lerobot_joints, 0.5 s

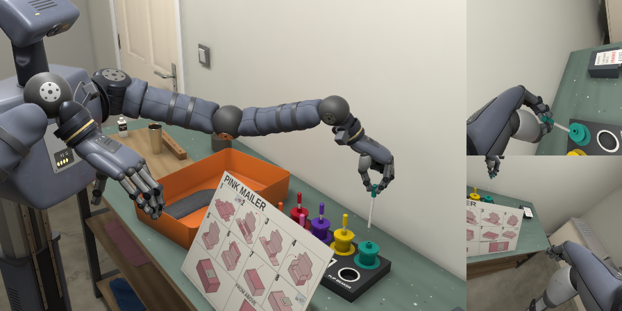R joints 89 54 -50 122 -99 100 -132, 460 -201 1321, 0 0 -100, 97 26 0, 96, tips 15 -12 123, 21 106 124, 4 106 125, -13 107 122, -28 104 102. L joints 70 25 -33 49 28 -73 23, 770 351 1145, 4 1 -100, -96 -29 -4, 4, tips 15 -37 124, 23 -55 125, 6 -57 126, -10 -43 56, -22 -41 51. Torso joints 831. Base. Camera 982 -782 1783, -42 79 -44, 89 46 -2
{"right_j1.pos": 89.3, "right_j2.pos": 54.2, "right_j3.pos": -50.1, "right_j4.pos": 122.1, "right_j5.pos": -98.8, "right_j6.pos": 100.1, "right_j7.pos": -132.5, "right_grip.pos": 100, "right_thumb_x.pos": 14.9, "right_thumb_y.pos": -12.0, "right_thumb_z.pos": 123.1, "right_index_x.pos": 21.1, "right_index_y.pos": 105.6, "right_index_z.pos": 124.2, "right_middle_x.pos": 3.9, "right_middle_y.pos": 106.3, "right_middle_z.pos": 125.3, "right_ring_x.pos": -12.5, "right_ring_y.pos": 106.7, "right_ring_z.pos": 121.6, "right_little_x.pos": -28.1, "right_little_y.pos": 104.4, "right_little_z.pos": 102.2, "left_j1.pos": 70.3, "left_j2.pos": 24.9, "left_j3.pos": -33.5, "left_j4.pos": 49.5, "left_j5.pos": 27.5, "left_j6.pos": -73.5, "left_j7.pos": 23.2, "left_grip.pos": 4, "left_thumb_x.pos": 14.8, "left_thumb_y.pos": -36.8, "left_thumb_z.pos": 124.2, "left_index_x.pos": 23.5, "left_index_y.pos": -54.7, "left_index_z.pos": 125.3, "left_middle_x.pos": 5.9, "left_middle_y.pos": -56.7, "left_middle_z.pos": 125.7, "left_ring_x.pos": -10.1, "left_ring_y.pos": -43.0, "left_ring_z.pos": 56.2, "left_little_x.pos": -22.0, "left_little_y.pos": -41.4, "left_little_z.pos": 50.9, "t1.pos": 831.4, "forward.pos": 0.0, "left.pos": 0.0, "turn_left.pos": 0.0}

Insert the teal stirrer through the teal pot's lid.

{"right_j1.pos": 89.3, "right_j2.pos": 54.3, "right_j3.pos": -50.1, "right_j4.pos": 122.1, "right_j5.pos": -98.8, "right_j6.pos": 100.0, "right_j7.pos": -132.5, "right_grip.pos": 100, "right_thumb_x.pos": 14.9, "right_thumb_y.pos": -12.0, "right_thumb_z.pos": 123.1, "right_index_x.pos": 21.1, "right_index_y.pos": 105.6, "right_index_z.pos": 124.3, "right_middle_x.pos": 3.9, "right_middle_y.pos": 106.3, "right_middle_z.pos": 125.3, "right_ring_x.pos": -12.6, "right_ring_y.pos": 106.7, "right_ring_z.pos": 121.6, "right_little_x.pos": -28.2, "right_little_y.pos": 104.3, "right_little_z.pos": 102.2, "left_j1.pos": 67.8, "left_j2.pos": 23.8, "left_j3.pos": -34.0, "left_j4.pos": 47.5, "left_j5.pos": 24.9, "left_j6.pos": -69.7, "left_j7.pos": 26.0, "left_grip.pos": 0, "left_thumb_x.pos": 12.8, "left_thumb_y.pos": -46.8, "left_thumb_z.pos": 121.2, "left_index_x.pos": 22.6, "left_index_y.pos": -51.0, "left_index_z.pos": 124.0, "left_middle_x.pos": 6.2, "left_middle_y.pos": -49.7, "left_middle_z.pos": 122.6, "left_ring_x.pos": -10.2, "left_ring_y.pos": -43.2, "left_ring_z.pos": 56.1, "left_little_x.pos": -21.3, "left_little_y.pos": -41.4, "left_little_z.pos": 51.7, "t1.pos": 831.4, "forward.pos": 0.0, "left.pos": 0.0, "turn_left.pos": 0.0}
